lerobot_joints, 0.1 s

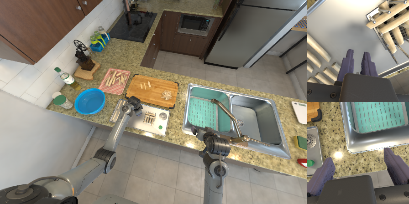R joints -14 4 -5 131 1 -87 5, 429 -231 1161, 50 0 -87, 0 -100 0, 94. L joints 12 0 0 78 -18 -90 -27, 496 222 977, 0 0 -100, -70 -71 0, 18. Torso joints 781. Base. Head 15 63. Camera 221 16 1814, 44 12 -89, 26 -97 0
{"right_j1.pos": -13.7, "right_j2.pos": 4.4, "right_j3.pos": -4.7, "right_j4.pos": 130.8, "right_j5.pos": 1.3, "right_j6.pos": -87.0, "right_j7.pos": 5.0, "right_grip.pos": 100, "left_j1.pos": 11.7, "left_j2.pos": -0.1, "left_j3.pos": 0.1, "left_j4.pos": 78.1, "left_j5.pos": -17.8, "left_j6.pos": -89.9, "left_j7.pos": -27.0, "left_grip.pos": 19, "t1.pos": 780.8, "forward.pos": 0.0, "left.pos": 0.0, "turn_left.pos": 0.0, "pan.pos": 14.9, "tilt.pos": 62.9}

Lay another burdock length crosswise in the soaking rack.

{"right_j1.pos": -13.7, "right_j2.pos": 4.5, "right_j3.pos": -4.8, "right_j4.pos": 130.8, "right_j5.pos": 1.3, "right_j6.pos": -86.9, "right_j7.pos": 5.1, "right_grip.pos": 100, "left_j1.pos": 5.1, "left_j2.pos": 0.0, "left_j3.pos": 3.0, "left_j4.pos": 85.5, "left_j5.pos": -9.2, "left_j6.pos": -90.6, "left_j7.pos": -16.2, "left_grip.pos": 22, "t1.pos": 780.8, "forward.pos": 0.0, "left.pos": 0.1, "turn_left.pos": 0.0, "pan.pos": 14.9, "tilt.pos": 62.9}
